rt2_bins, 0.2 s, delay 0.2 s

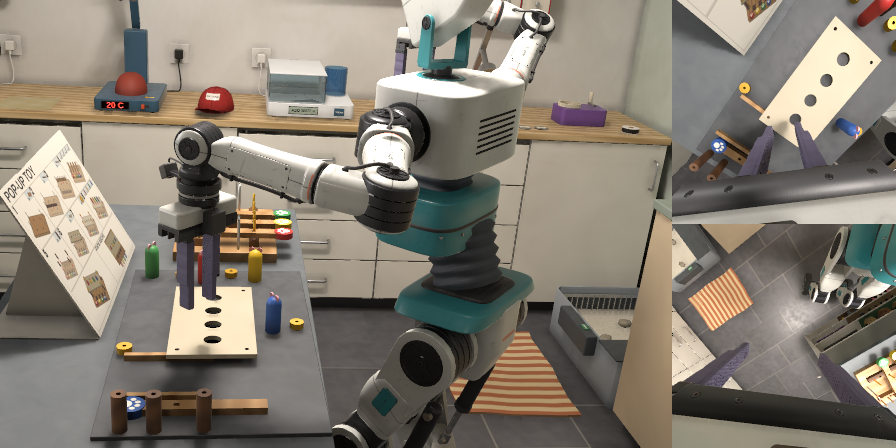R 346 -372 311, 0 0 -100, 0 100 0, 128. L 156 602 116, 0 0 -100, -1 -100 0, 39. Base. Camera -689 1448 693, 53 -77 -35, -81 -58 7

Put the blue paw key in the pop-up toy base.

0 128 128 128 128 128 128 0 90 149 126 128 128 176 177 128 128 128
